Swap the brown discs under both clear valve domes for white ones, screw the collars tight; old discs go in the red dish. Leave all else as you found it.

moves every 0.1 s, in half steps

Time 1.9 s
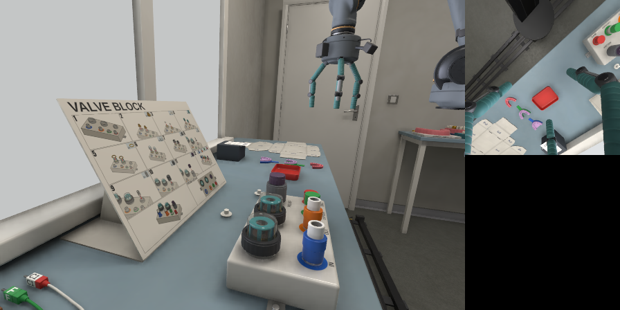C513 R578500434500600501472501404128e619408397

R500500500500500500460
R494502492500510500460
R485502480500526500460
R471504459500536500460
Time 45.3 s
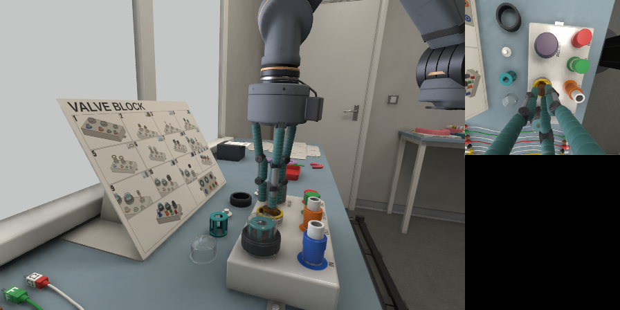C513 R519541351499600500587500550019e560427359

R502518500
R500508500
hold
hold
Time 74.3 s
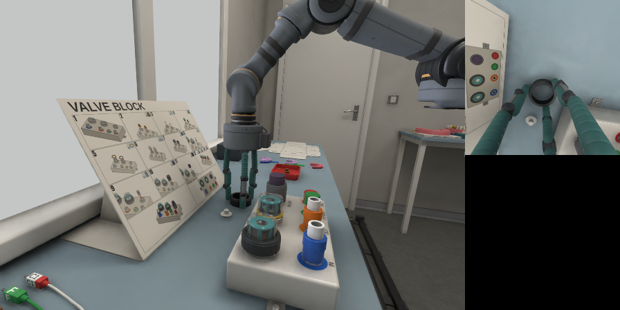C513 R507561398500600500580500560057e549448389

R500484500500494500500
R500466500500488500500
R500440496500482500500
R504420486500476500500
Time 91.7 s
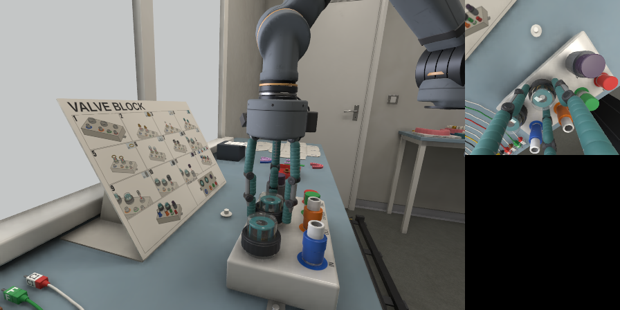C513 R519546351500600500528500596058e558430360

R500500500500548500500
R500500500500588500500e500502502
R500500500502608500500
R500500500502612500500
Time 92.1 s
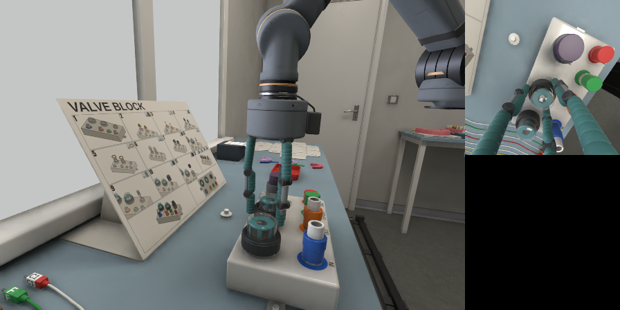C513 R519546351500600500573500568057e558430360

R500500500502612500500
R500500500502612498500
R500500500502612498500
R500500500502612498500
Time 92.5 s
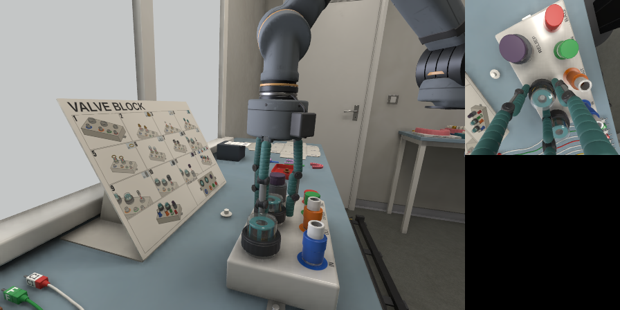C513 R519546351499600499600501492057e558430360

R500500500502612498500
R500500500502612498500
R500500500502612498500
R500500500502612496500
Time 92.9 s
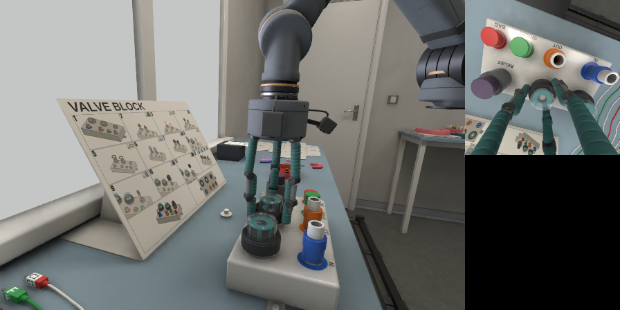C513 R519546351499600499561500421057e558429359

R500500502502612496500
R500500500502612496500
R500500500500612496500
R500500500500612496500
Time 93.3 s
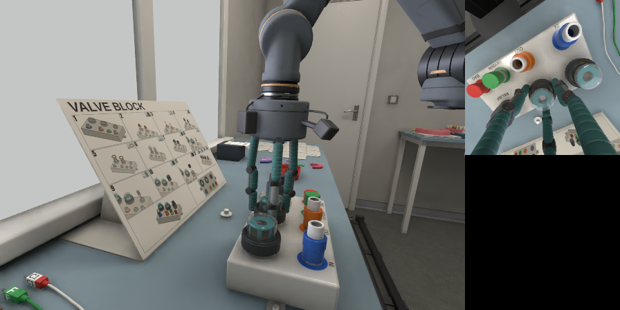C513 R519546351498600500483500401057e557428357

R500500500500612496500
R500500500500612496500
R500500500500612496500
R500500500498612496500
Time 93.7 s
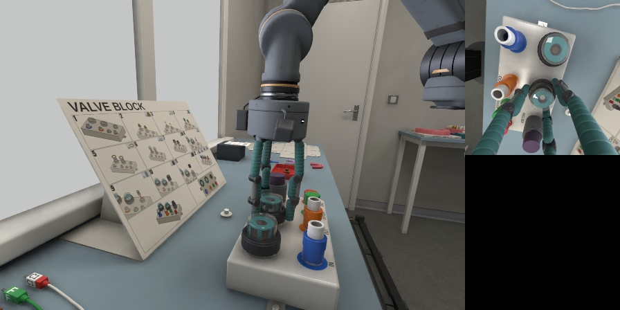C513 R519547351499600501416499446057e556427356

R500500500498612498500e498502502
R500500500498612498500
R500500500498612498500
R500500500498612498500
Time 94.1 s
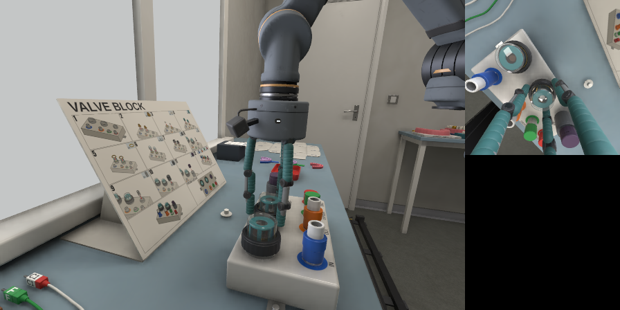C513 R519547351499600501403499525057e556427355

R500500500498612498500
R500500500498612498500
R500500500498612500500
R500500500498604500500
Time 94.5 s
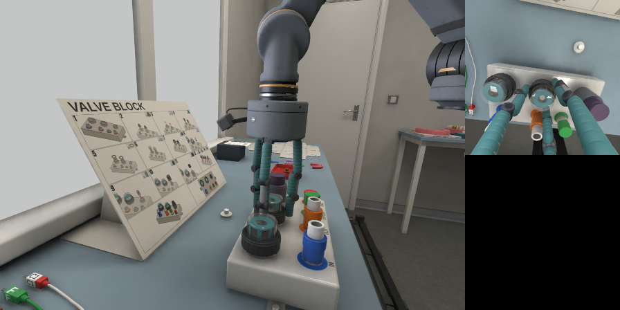C513 R519547352500600501453499588057e555427353

R500500500498568500500
hold
hold
hold
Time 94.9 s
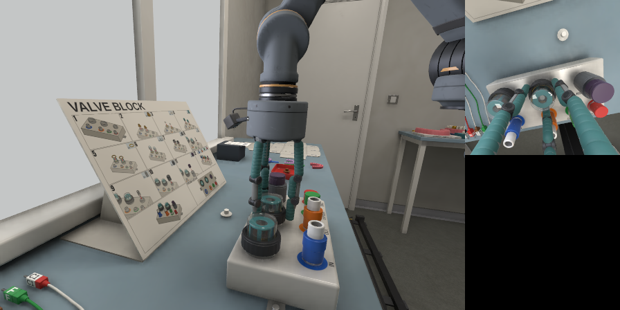C513 R519547352500600500479499598057e555427353

R500500500498492500500
R500500500498480500500
hold
R500500500498492500500
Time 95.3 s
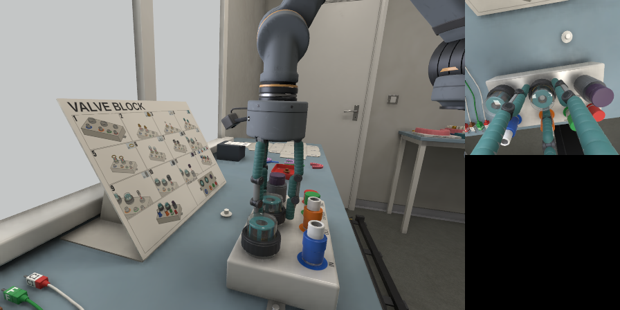C513 R519547352500600500471499596057e555427353

hold
hold
R500500500498500500510
R500500500498500500509
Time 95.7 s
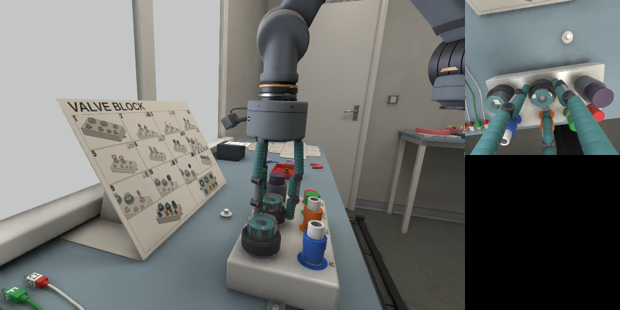C513 R519547351500600500470500595060e555427353

hold
hold
R500498500500492500500
R500490500500456500500
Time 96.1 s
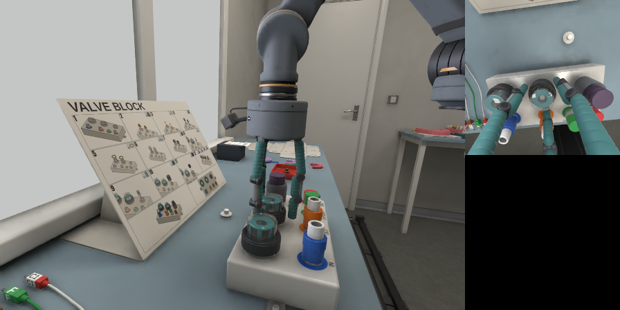C513 R519546352500600500465500593066e555427353

R500484500500418500500
R500480500500398500500
R500480500498394500500
R500488500498394500500
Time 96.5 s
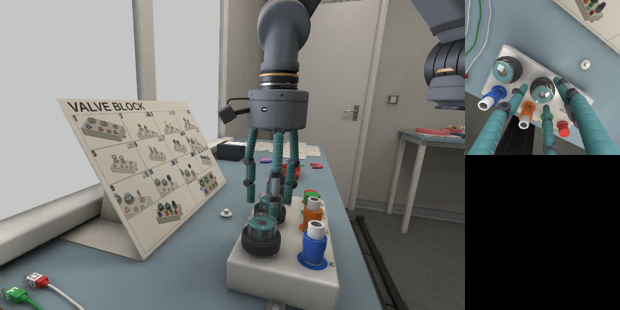C513 R519542352500600500411500545066e557425354

R500496500498396500500
R500500500500396500500
R500500500500396500488
R500500500498394500500
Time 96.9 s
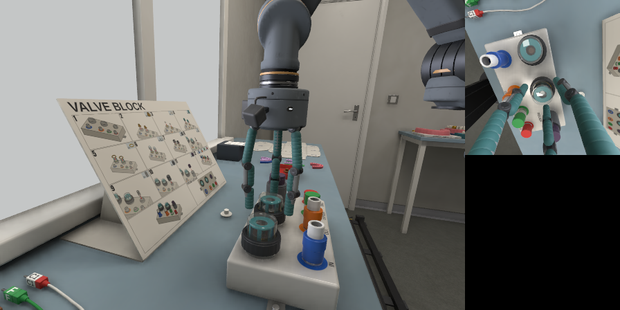C513 R519542351500600500405500469063e558425356

R500500500498394500500
R500500500498396500500
R500500500500402500500
R500500500500438500500
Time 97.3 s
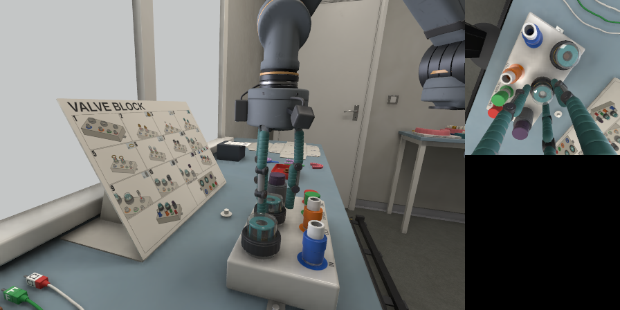C513 R519542351500600500449500414054e558426357

R500500500500476500500
hold
hold
R500500500500502500479
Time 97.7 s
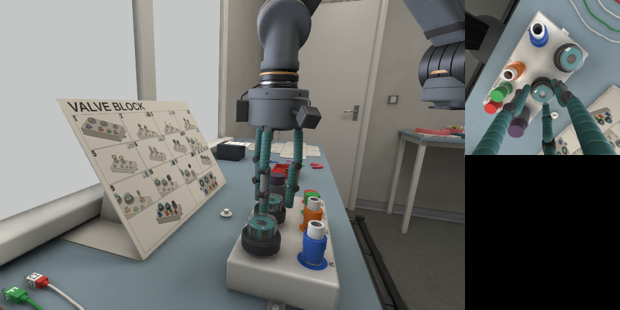C513 R519542351500600500453500412054e559426357

hold
hold
hold
R500496500
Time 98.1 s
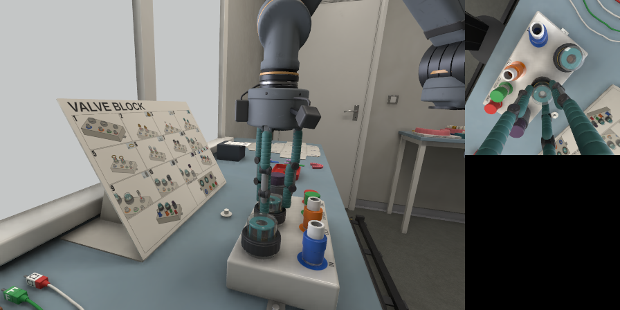C513 R519542351500600500453500412044e559426357

R500492500500506500500
R500492500500528500500
R500492500500552500500
R500492500500566500500
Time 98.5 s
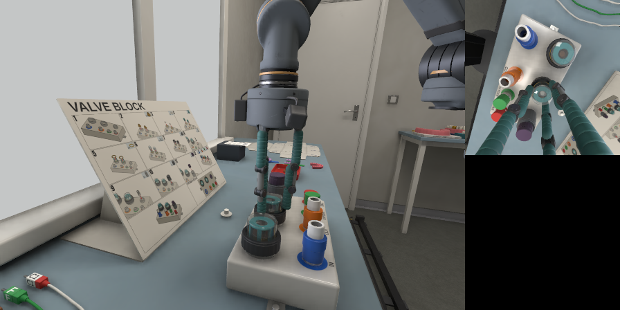C513 R519542351500600500431500427043e559425357

R500492500500568500500
R500492500500568500500e502498502
R500492500502562500500e504498502
R500492500500540500500
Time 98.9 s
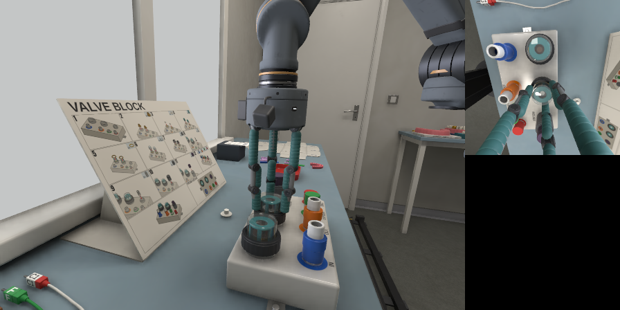C513 R519542351500600500406500466043e558426357

hold
hold
R500494500500530500500
R500494500502562500500
